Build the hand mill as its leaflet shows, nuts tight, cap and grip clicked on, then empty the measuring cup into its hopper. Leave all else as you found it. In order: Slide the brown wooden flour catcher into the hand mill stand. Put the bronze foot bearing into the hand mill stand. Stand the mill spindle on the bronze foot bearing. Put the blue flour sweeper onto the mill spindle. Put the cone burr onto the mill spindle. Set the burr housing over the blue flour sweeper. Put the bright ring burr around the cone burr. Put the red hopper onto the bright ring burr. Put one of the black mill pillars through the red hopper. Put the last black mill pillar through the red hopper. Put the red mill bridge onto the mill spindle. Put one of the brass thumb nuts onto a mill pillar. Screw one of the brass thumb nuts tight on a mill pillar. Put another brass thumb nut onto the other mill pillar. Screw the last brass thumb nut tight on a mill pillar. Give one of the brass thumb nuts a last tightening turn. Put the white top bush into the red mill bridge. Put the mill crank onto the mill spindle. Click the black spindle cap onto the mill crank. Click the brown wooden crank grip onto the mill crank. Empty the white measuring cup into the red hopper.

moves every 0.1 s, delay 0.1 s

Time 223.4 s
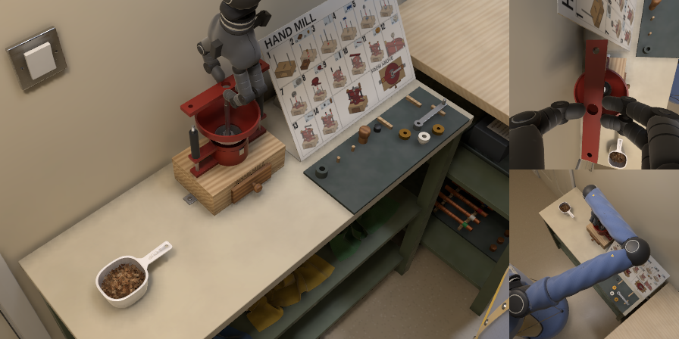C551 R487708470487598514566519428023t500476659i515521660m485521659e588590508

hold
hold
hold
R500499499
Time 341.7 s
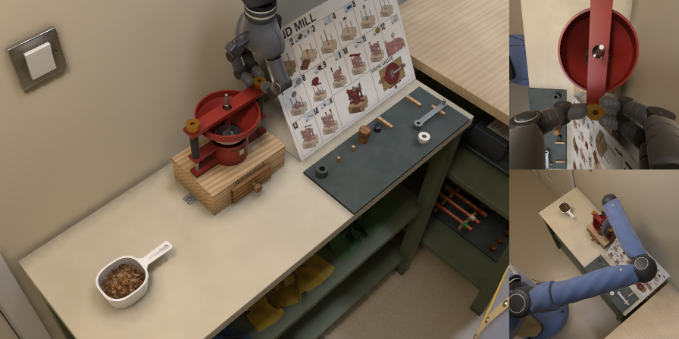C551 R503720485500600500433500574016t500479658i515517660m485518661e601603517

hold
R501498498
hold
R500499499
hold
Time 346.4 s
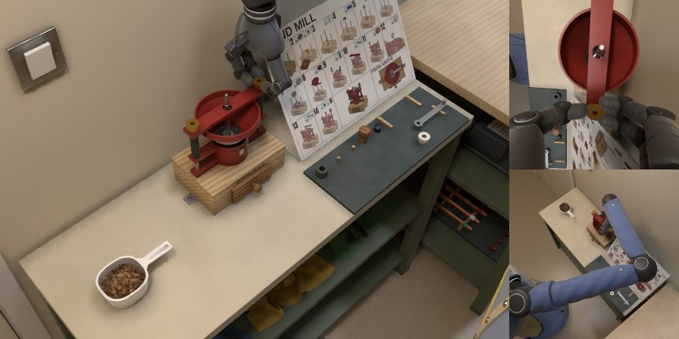C551 R503720485501600500433501574016t500479659i515516660m485518661e601603517

hold
R501498499500500500500
hold
hold
R500499498
R500498499
R501498499
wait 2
R501498498500499500500t500507496m500493496e501498500
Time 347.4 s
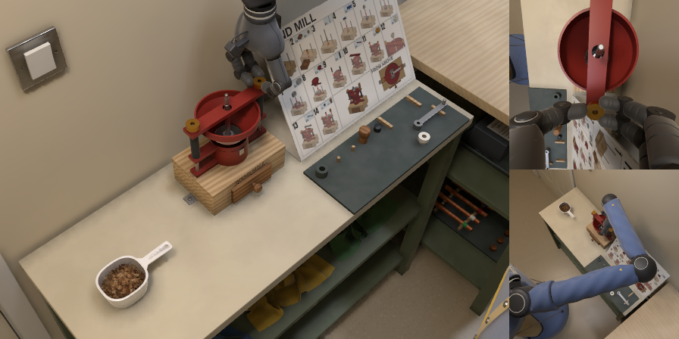C551 R503720485501600500433501574016t500479659i515516660m485518661e601603517

R501499497500497500500t500503499i500498499m500497499e500495499
R501499497500495500500t500499500i500501500m500501500e498490497
R501498497500493500500t500498500i500502500m500501500e499489497
R501499498500487500500t500497500i500502500m500502500
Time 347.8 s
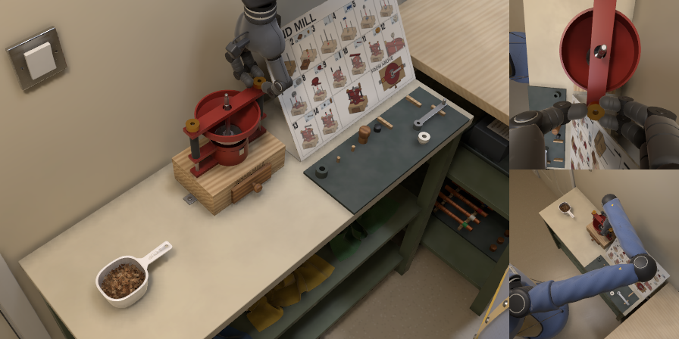C551 R503720485501600500430501571018t500478659i515518660m485519661e601600516

R501499498500480500500t500496500i500503500m500503500
R500499498500468500500i500505499m500505499e499496499
R500499499500457500500t500499500i500505499m500505499
R500498499500454500500i500503500m500503499e498492497
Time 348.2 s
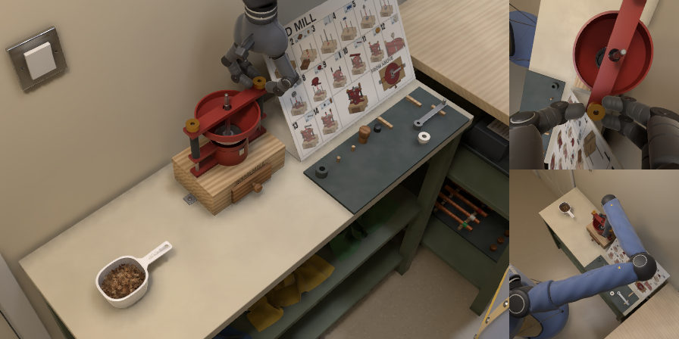C551 R503720485501600500411501546025t500474659i515522660m485523661e600597515

R501498500500455500500m500501500
R500497500500455500500m500499500e501500500
R501499500500454500500
R500499500500453500500
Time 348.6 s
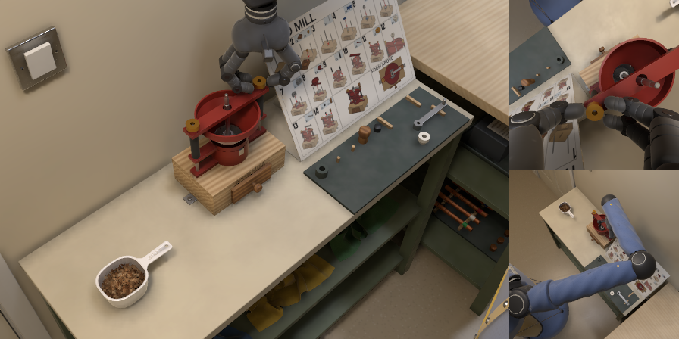C551 R503720485500600500402500479028t500474659i515525660m485525660e600594514

R500498500500452500500e496491496
R499498499500453500500
R499498498500465500500
R500499498501484500500
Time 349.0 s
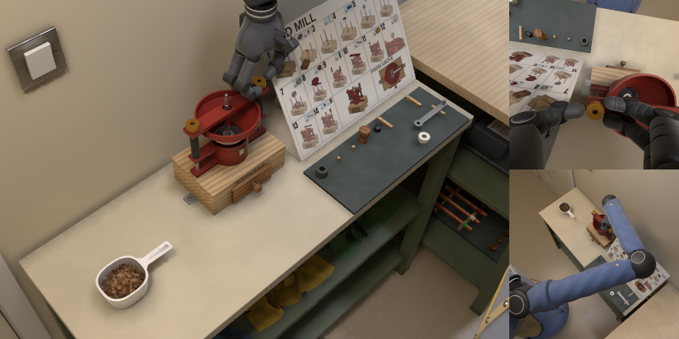C551 R503720485500600499439500421028t500475659i515525660m485524660e600591513

hold
R501498499500500500500
hold
Rt500501500i500499500m500499500
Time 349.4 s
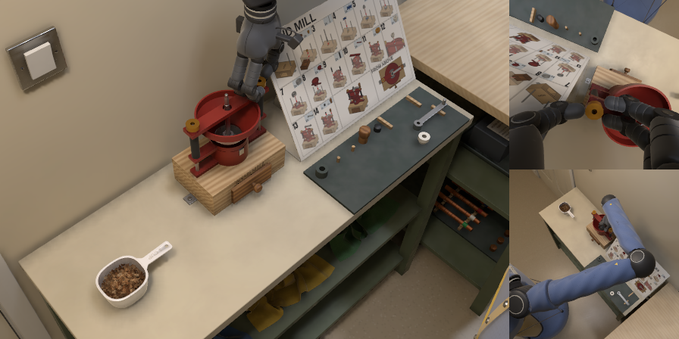C551 R503720485500600500451500413028t500475659i515525660m485524660e599591513

R500499498500501500500t500505500i500495500m500495500
R500499498500502500500i500495500
R500499499500503500500t500499500i500495500m500495500
R500498498500504500500i500495500m500495500
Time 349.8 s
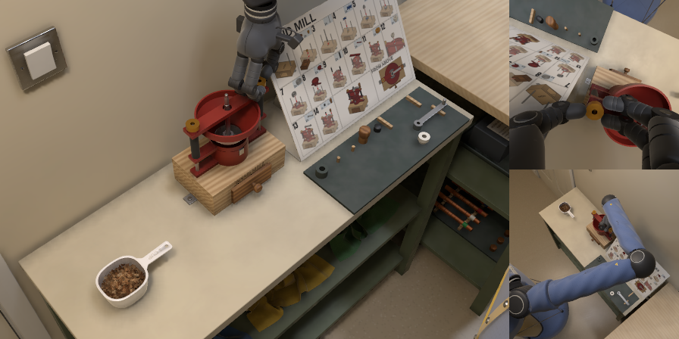C551 R503720485500600500450500413022t500477659i515521660m485521660e599591513

R500498498500506500500i500495500m500499500
R501499498501507500500i500495500m500501500
R501499499501512500500t500503499i500499499m500498499e499502500
R501499499500517500500t500506498i500497498m500495498
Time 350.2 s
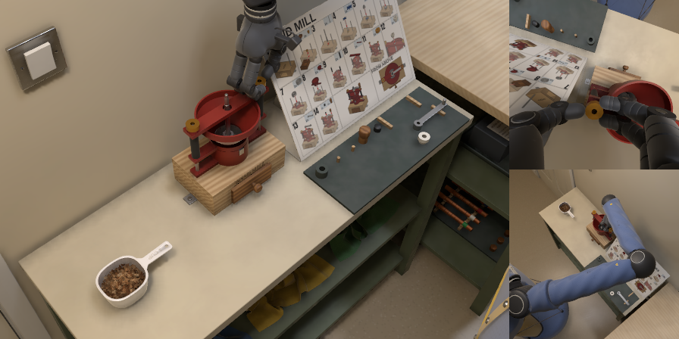C551 R503720485500600500443500418021t500475659i515517661m485519660e599592513

R501498498500527500500t500508497i500496497m500493497
R501498498500539500500t500506497m500495498e502510504
R501498498500546500500t500506497i500495498m500494498
R501498497500548500500t500506497i500495498m500494497e502511504
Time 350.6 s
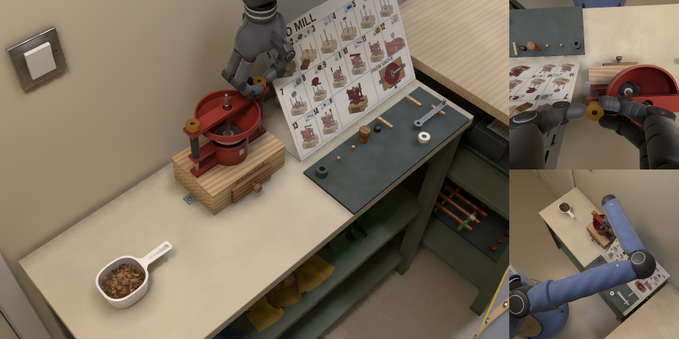C551 R503720485501600500415500447017t500478658i515516660m485518660e600594514

R501498497500549500500t500507496i500494497m500493496
R500498497501549500500m500493497e501511504
R501498497501549500500
R500498497500548501500e502509503
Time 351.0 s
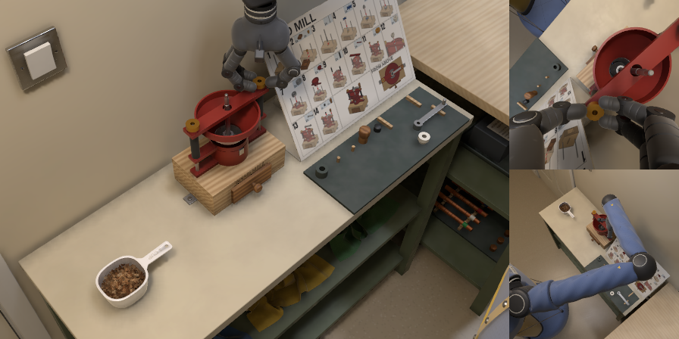C551 R503720485501600500401501517016t500478658i515516660m485518660e600598515

R501498497500547501500
R501497497500532500500
R501498497500513500500
hold
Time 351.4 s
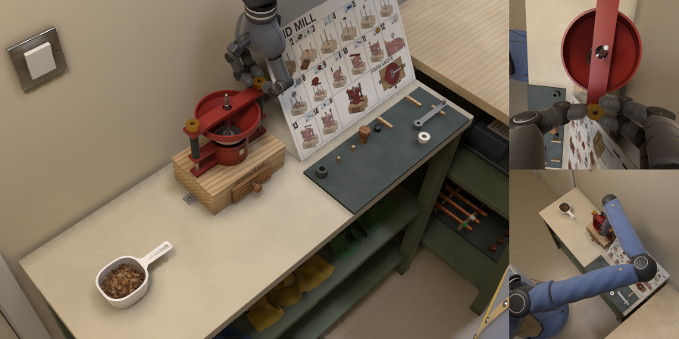C551 R503720485500600499431501572016t500479658i515516660m485518660e601601516

hold
R501498498500500500500
hold
hold
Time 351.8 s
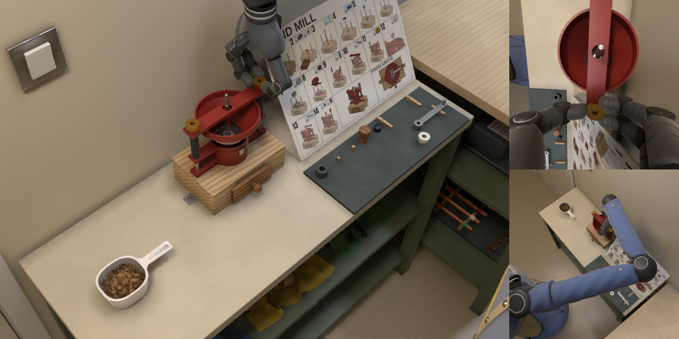C551 R503720485500600499433501574016t500479658i515516660m485518660e601601517

Rt500506497m500492496
hold
R501498498500499500500t500503499i500497499m500496498
R501498497500497500500t500499500i500500501m500500501
R501498497501495500500t500498500i500502500m500502500
R501498497501494500500t500497500i500503500m500503500
R500499497500489500500t500496499i500503499m500503499
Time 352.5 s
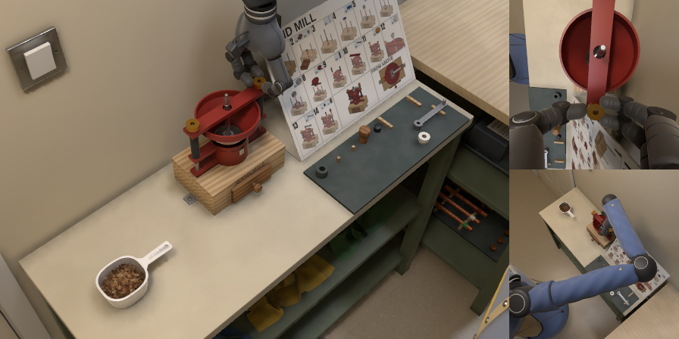C551 R503720485500600500431500572020t500477658i515518661m485520661e601601516

R500499498500483500500t500498499i500503499m500503499
R500499499500473500500t500499500e499497499
R500498499500461500500
R501498500500454500500i500502500m500501500e498492497
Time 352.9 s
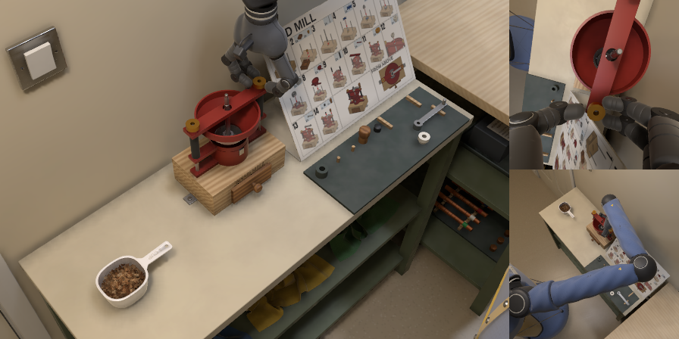C551 R503720484500600500415501552026t500474657i515522660m485523660e601600516

R501498500500452500500
R500498500500452500500
R500498500500452500500e498492497
R500498500500452500500
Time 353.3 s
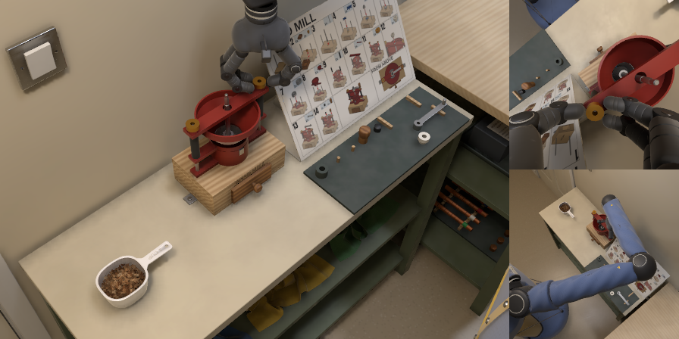C551 R503720485500600500401500484027t500474658i515523660m485524660e601597515

R500498499500452500500e497491496
R500499499500452500500t500500501
R499498499500461500500
R500499499501480500500
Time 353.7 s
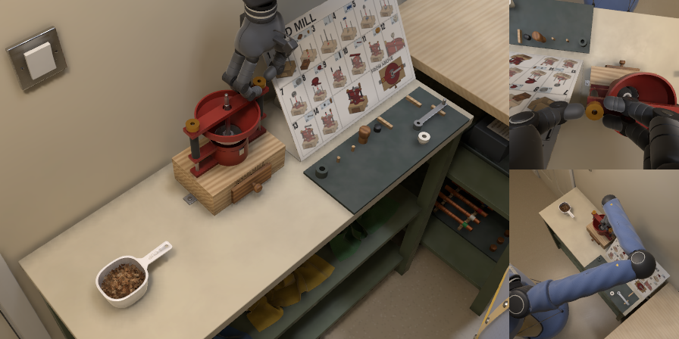C551 R503720485500600499437500423028t500474658i515524660m485524660e600592513

hold
R501498498500500500500
hold
hold
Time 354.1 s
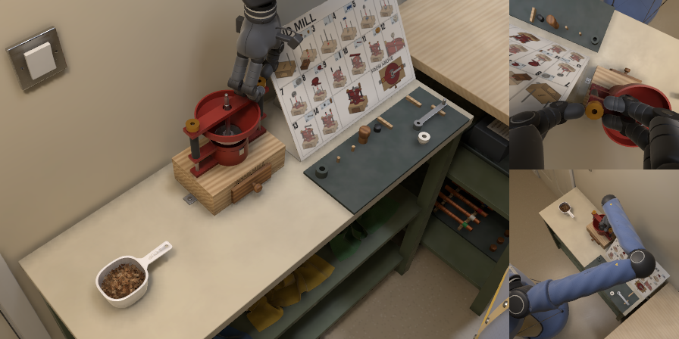C551 R503720485500600500451500413028t500474659i515524660m485524660e599591513

R500499499500501500500t500505500i500495500m500495500
R500499499500502500500
R500498498500504500500t500505500i500495500m500495500
R500498498500505500500t500499499i500495500m500495500
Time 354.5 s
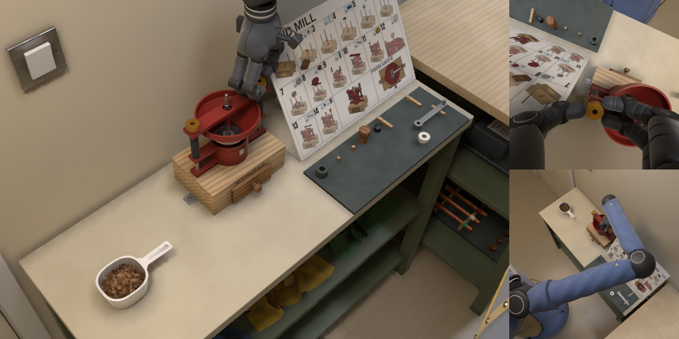C551 R503720485500600499450500413021t500477659i515520660m485521660e600592513

R500498498500506500500t500498499i500495500m500495500e497500499
R501499498501509500500t500500499i500500499m500500499
R501499498501514500500t500505498i500499499m500499499
R501499499500521500500t500509497i500497498m500497498
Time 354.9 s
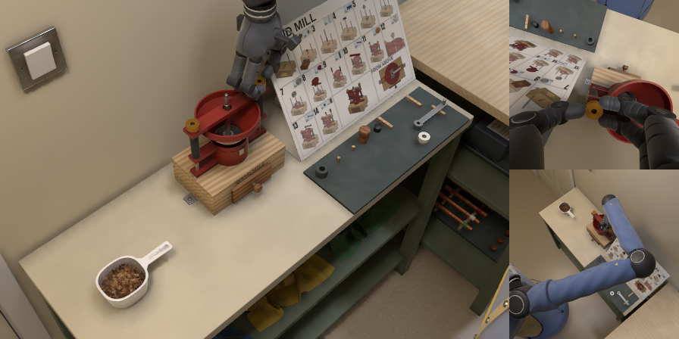C551 R503720485500600500442500419020t500475659i515517660m485518660e599591513

R501498498500532500500i500496498m500495498
R501498497500543500500t500508496i500495497m500494497e502510504
R501498497500547500500
R501498497501549500500t500508496i500493497m500492497e501509503
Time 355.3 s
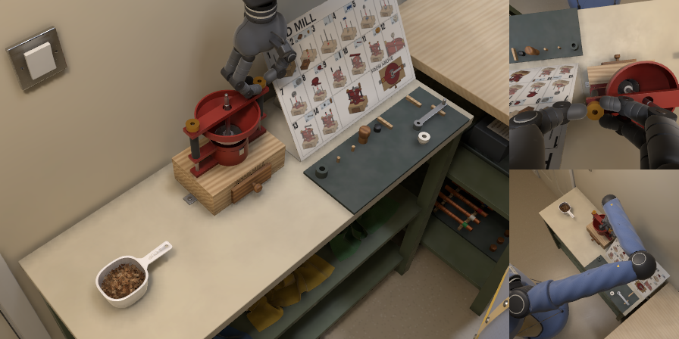C551 R503720485501600499412500453017t500478658i515517659m485518660e600595514

R500498497501549500500
R500498496500548500500
R500498496500548501500e501511503
R500498496501549501500e500508502
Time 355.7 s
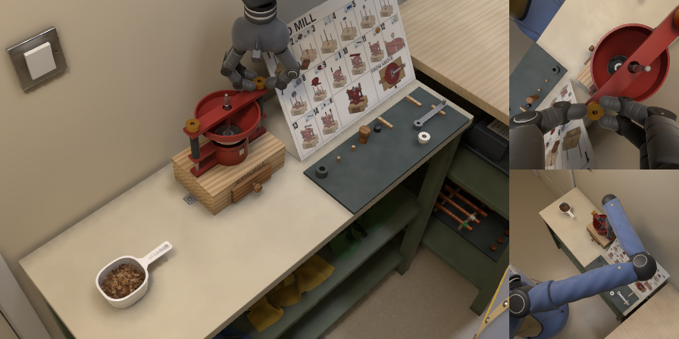C551 R503720485501600500403501524017t500478658i515517659m485518660e601599516

R500498496501543500500e499509502
R500498497500524500500e500508502
hold
R500498497500501500500
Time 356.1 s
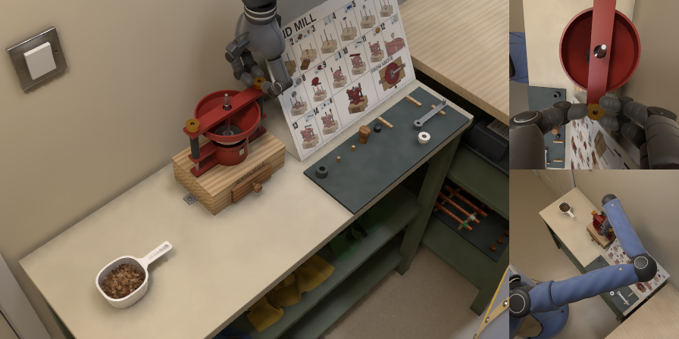C551 R503720485501600500432501573016t500479658i515517660m485518660e601602516

hold
hold
R500498499500500500500
hold
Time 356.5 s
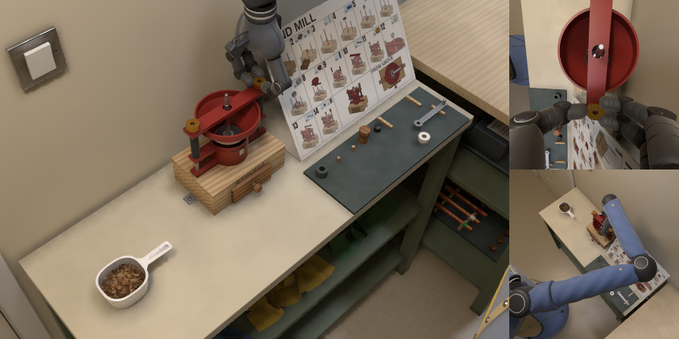C551 R503720485501600499433501574016t500479658i515517660m485518660e601602516

hold
hold
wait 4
R500498498500499500500t500506498i500494498m500493497
R501498497500497500500t500503499i500498499m500497499
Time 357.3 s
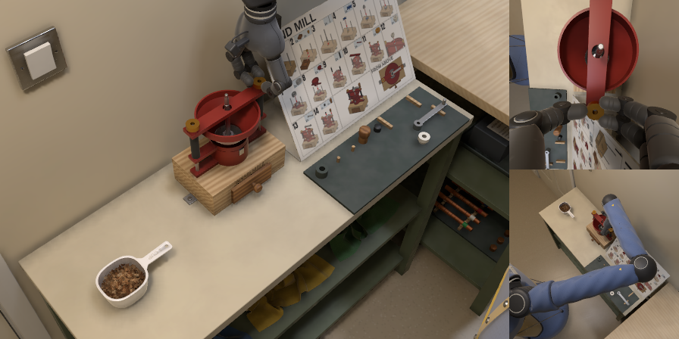C551 R503720485501600499433501574016t500479658i515517660m485518660e601602517

R501498496501495500500t500499500i500501500m500501500
R501498497501492500500t500498500i500502500m500502500
R500498497500487500500t500497500i500502500m500502500
R500499498500480500500t500496499i500503499m500503499
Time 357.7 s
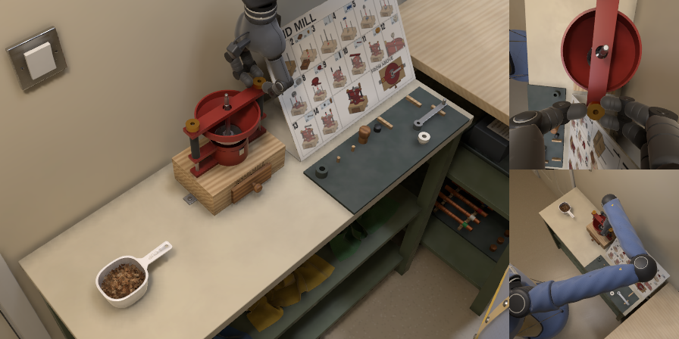C551 R503720485500600500428500569020t500477659i515519660m485520661e601601516

R501499499500468500500e500496499
R501499499500458500500t500499500
R501498499500453500500i500501500m500501500e498492497
R500498500500452500500
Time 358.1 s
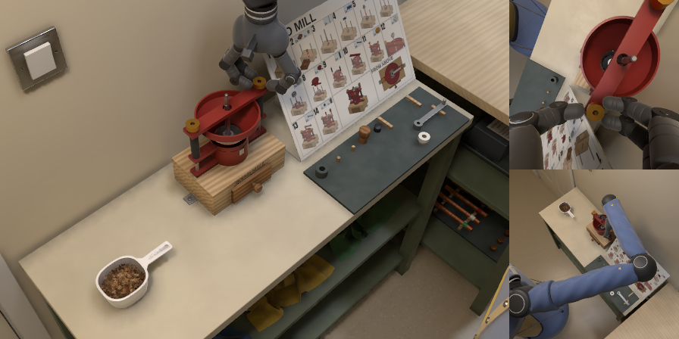C551 R503720485500600500405500530026t500474658i515522659m485523660e601600516

R500498500500452500500i500502500m500501500e498492497
R501499500500452500500
R500498500500452500500e498492497
R500498499500452500500
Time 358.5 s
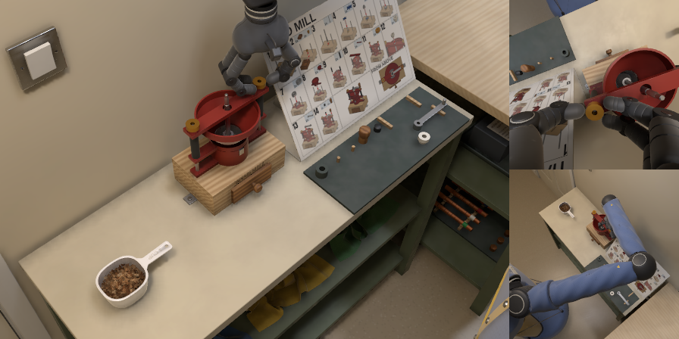C551 R503720485500600500409500460027t500474658i515523659m485524660e601595515

R500498499501454500500e496492496
R500498499501469500500
R500498499500487500500
hold
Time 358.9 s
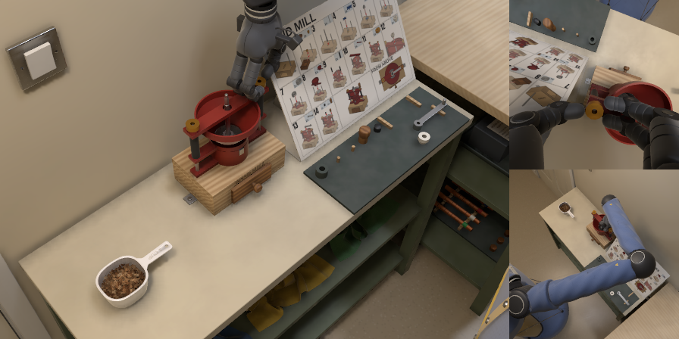C551 R503720485500600500449500414027t500474658i515524659m485524660e600591513

hold
R500499498500502500500t500503500i500498500m500498500
Rt500506500i500496500m500495500
R500498498500503500500
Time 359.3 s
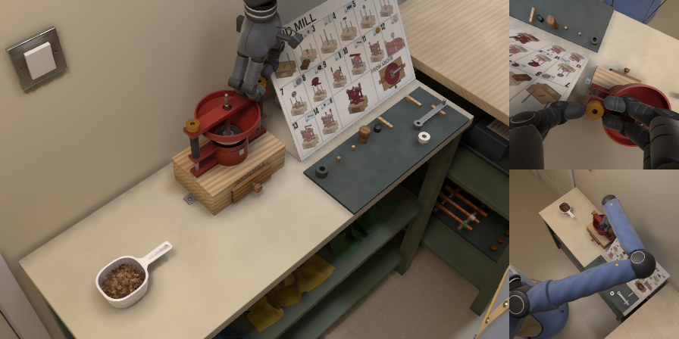C551 R503720485500600499451500413026t500475658i515524659m485524660e600592513

R501498498501505500500t500499500i500496501m500495501
R501499498501507500500i500496500m500495500
R500499498500509500500i500495500m500499500
R500499499500514500500i500495500m500501500
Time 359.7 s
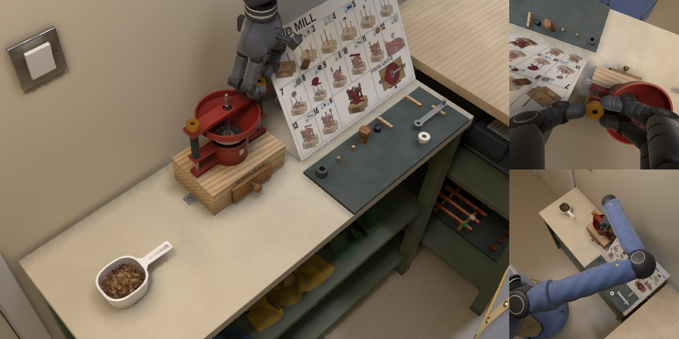C551 R503720485500600500445500417020t500476659i515519660m485518660e600592513

R501499499500521500500t500503499i500500499m500498499e500505502
R501498498500532500500t500506498i500499499m500495498
R501498498500542500500t500509497i500497498m500492497e501510503
R501499498500548500500t500509496i500495498m500492496
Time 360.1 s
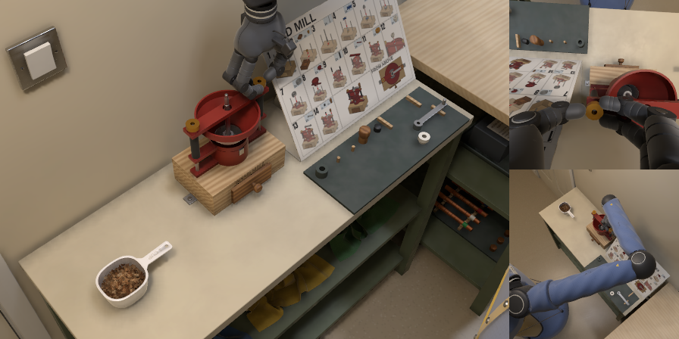C551 R503720485500600500421500439019t500476659i515517660m485518660e600594514

R501498497500549500500t500509496i500494497m500491496e502511504
R501498497500549500500
R501498497501548500500e500510503
R500498497501548500500m500490496
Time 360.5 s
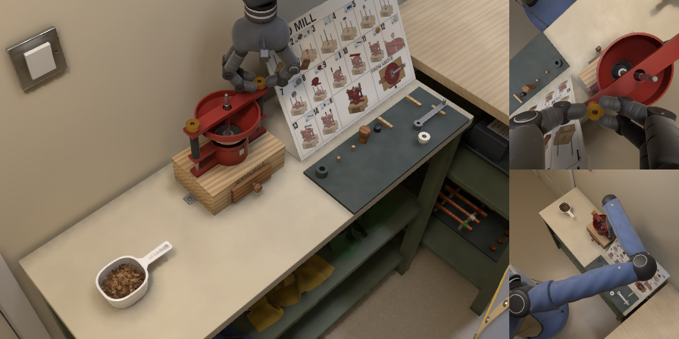C551 R503720485501600499400501506017t500478659i515517659m485518660e601598516

R500498496500549500500e501510503
R500498497500543501500e501509502
R501498497500524500500
hold
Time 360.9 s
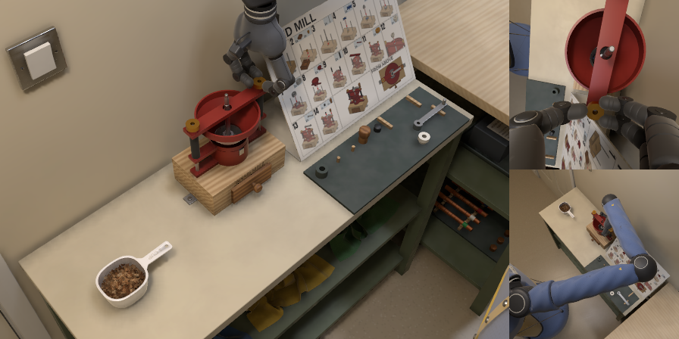C551 R503720485500600500428501569016t500479659i515517659m485518660e601601516

hold
R501498498500500500500
hold
hold
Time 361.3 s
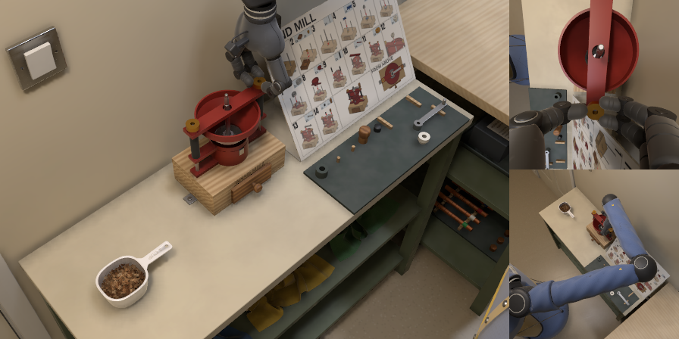C551 R503720485501600499433501574016t500479659i515517659m485518661e601602517

hold
hold
R500498499500500500500
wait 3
R501498497501498500500t500505498i500496499m500494498
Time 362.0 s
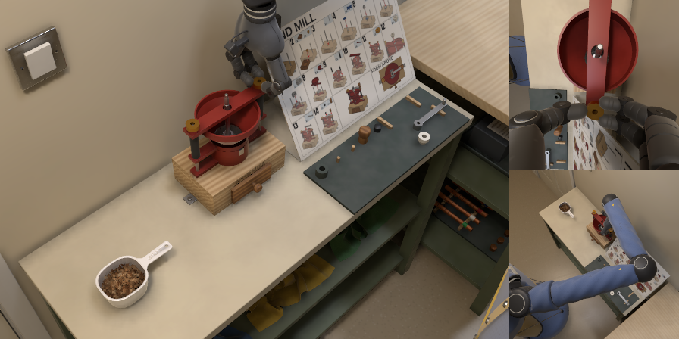C551 R503720485501600499433501574016t500478659i515517659m485518660e601602517

R501498496501497500500t500501500i500499500m500499500
R501498496500495500500t500499500i500501500m500501500
R501499497500492500500t500497499i500502499m500502499
R501499498500487500500t500496499i500503499m500502499
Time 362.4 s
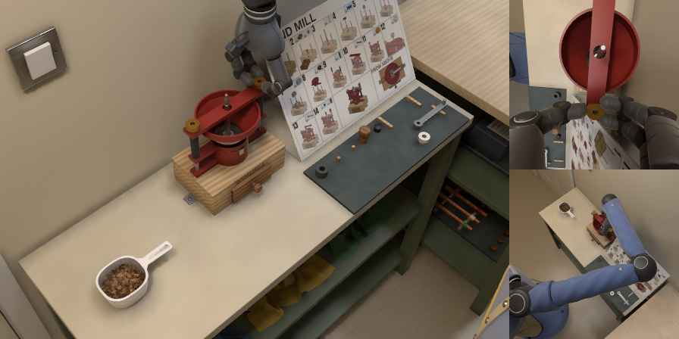C551 R503720485501600500430501571019t500478659i515518660m485520661e601602516

R501499498500480500500t500495500i500503500m500503500
R500498498500468500500t500498501i500503500m500503500e500495499
R500498499500457500500
R500498500500453500500i500501500e500492498
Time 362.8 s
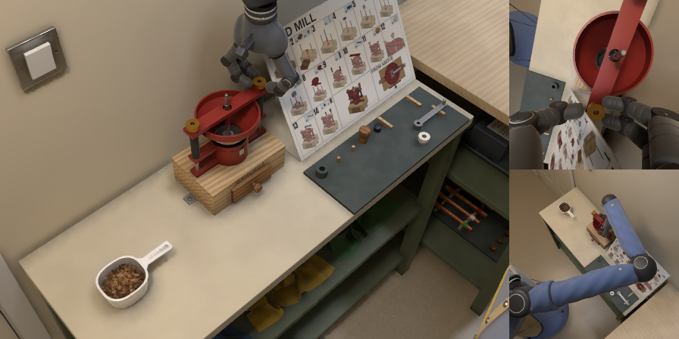C551 R503720485501600500411501546027t500473659i515522660m485523661e601600516

R501499500500452500500i500501500
R501498500500452500500e498492497
R500499499500452500500m500500499
R500498499500452500500t500501499i500501500e498492497
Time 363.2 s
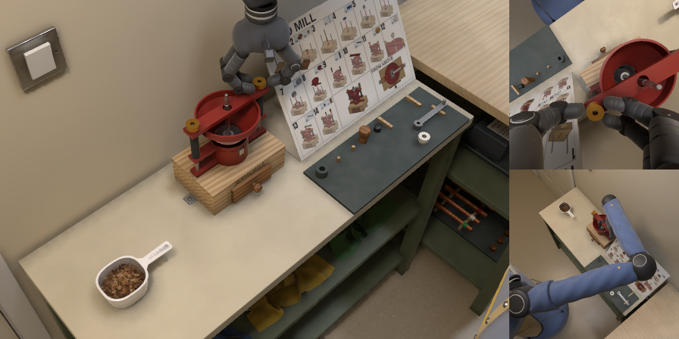C551 R503720485501600500403500477028t500474659i515523660m485524661e601597515

R500498499500452500500
R500498500500454500500e496492496
R499498500500469500500
R499498499500487500500
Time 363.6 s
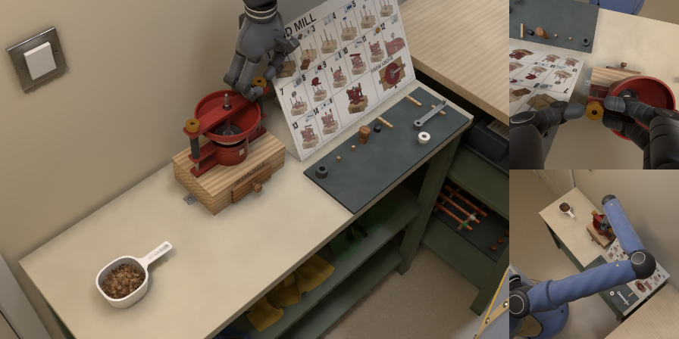C551 R503720485501600500442500419027t500474658i515524660m485524660e600592513

R501499498
hold
Rt500502500i500498500m500498500
R500498498501501500500t500505500i500495500m500495500
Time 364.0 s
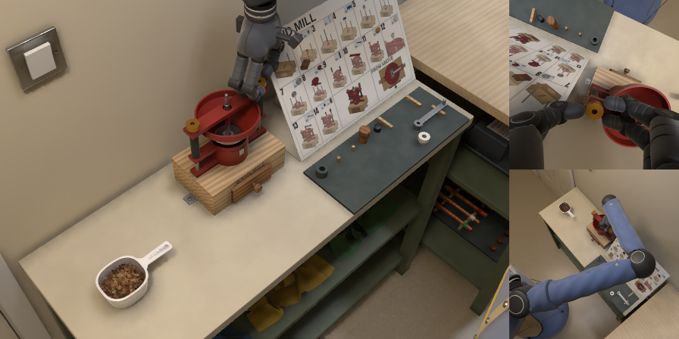C551 R503720485501600499451500413027t500474658i515524660m485524660e600592513

R500498498501502500500
R500499498500503500500t500499500i500495500m500495500
R500499498500504500500i500495500m500495500
R500499498500506500500i500495500m500499500
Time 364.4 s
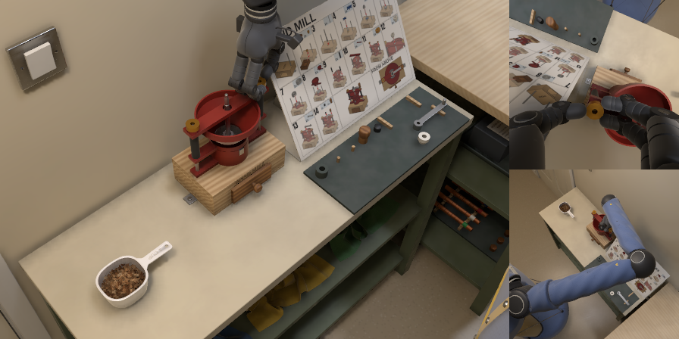C551 R503720485501600500449500414020t500477659i515519660m485519660e599592513

R501499499500509500500t500501500i500500499
R501499499500514500500t500505498i500499499m500498499
R501498499500519500500t500507497i500497498m500495498
R500498498500529500500e501506502
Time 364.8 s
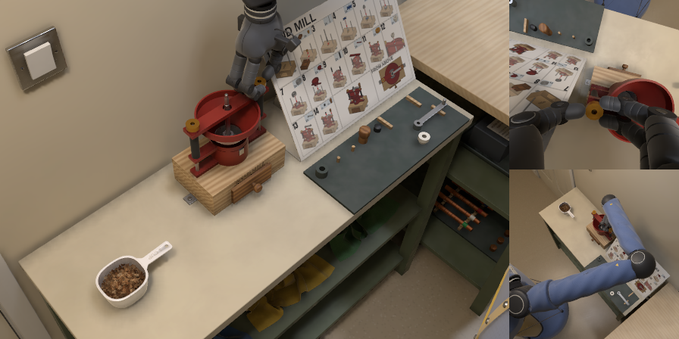C551 R503720485501600500438500422019t500476658i515517660m485518660e600593514

R501498498500541500500t500506497i500495498m500494497
R501498498501547500500t500507497i500495498m500493497e502510504
R501498498501548500500t500508497i500494498
R501498497500549501500m500492497e503511504
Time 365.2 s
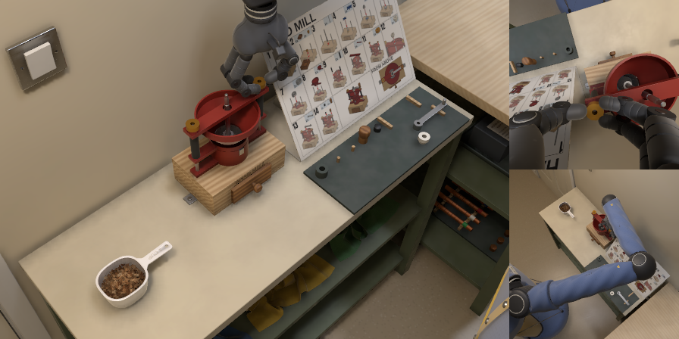C551 R503720485501600500406501467017t500478658i515516659m485518660e600596515

R501498497500549501500t500508497i500494498m500491497
R501498497500548500500i500493497m500491496
R500499497500548500500e499510502
R500498497500545500500
